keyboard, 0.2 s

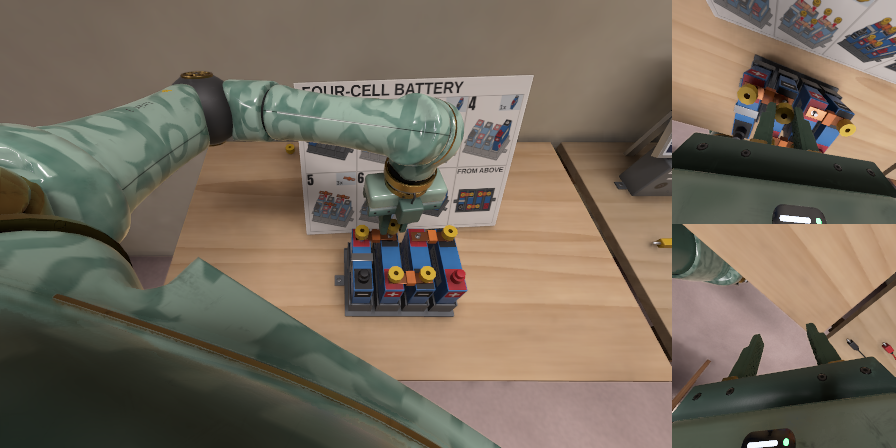R 474 420 57, 1 100 1, 58 -1 82, 60. L 100 445 272, 0 100 0, 99 0 13, 23. Base. Camera 607, 0 85 53, 100 0 0

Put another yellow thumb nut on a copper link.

L> f2 e2 x22
